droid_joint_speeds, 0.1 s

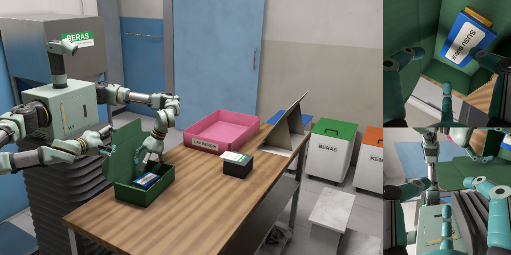R joints 85 67 -83 118 -33 52 -58, 396 -115 1138, -7 98 -19, -50 -20 -84, 60, tips 0 -38 146, 33 19 147, -33 18 146. L joints 83 25 -82 93 -105 102 86, 452 21 954, -28 -31 -91, 58 69 -42, 80, tips 0 48 147, 41 -24 147, -41 -24 147. Torso joints 360. Base. Camera 1236 -998 1664, -44 81 -38, 88 48 1

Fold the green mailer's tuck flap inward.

[0.06, -0.20, -0.07, 0.16, -0.06, -0.41, 0.40, 0.59, 0.000, 0.015, 0.000, -0.017, -0.006, 0.007, 0.017, -0.005, 0.000, -0.10, -0.07, 0.00, -0.43, 0.39, 0.21, -0.86, 0.44, 0.000, 0.000, 0.000, 0.000, 0.000, 0.000, 0.000, 0.000, 0.000, 0.000, 0.000, 0.000, 0.00]
